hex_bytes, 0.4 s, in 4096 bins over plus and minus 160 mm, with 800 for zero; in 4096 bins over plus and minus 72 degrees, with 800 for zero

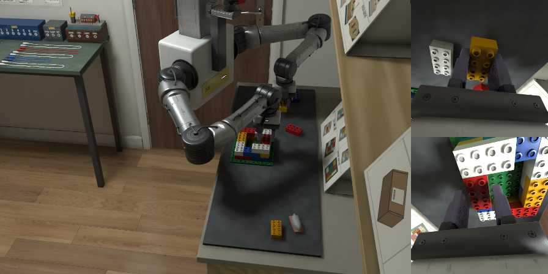R 195 1028 1444, 0 100 0, -98 0 18, 38. L 296 1062 1721, 0 100 0, 100 0 -9, 30. Base. Camera 1119, -2 58 82, 100 3 0

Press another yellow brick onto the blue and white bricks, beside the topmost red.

ADD78277C7FC8047F988656F7305C07FE7FF820C59800800800
